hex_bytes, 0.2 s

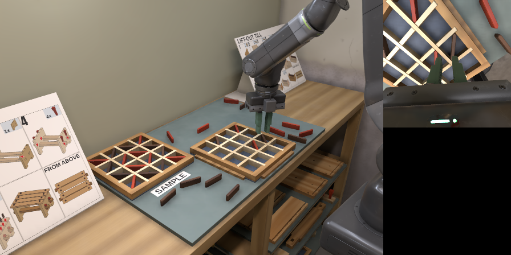R 219 497 955, 0 100 0, 98 0 20, 18. Base. Camera 575, -1 46 89, 100 1 0

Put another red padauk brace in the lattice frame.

9289C97E18067FF61ED68800800800
